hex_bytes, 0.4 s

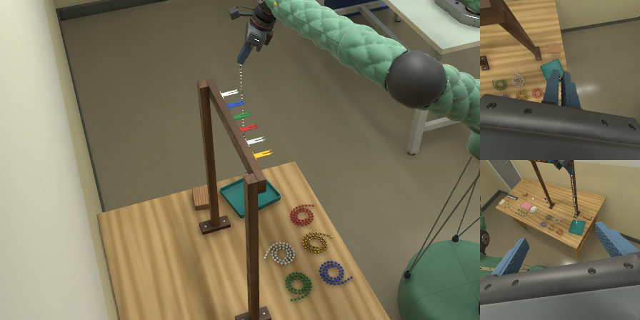R 310 723 1789, -41 54 -73, -86 4 51, 110. L -23 936 1388, -43 90 3, 6 0 100, 6. Camera 1532, -2 69 72, 100 3 0

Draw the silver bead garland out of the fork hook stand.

7FF7FE7FC8008008000006A8812A8D800800800FFF
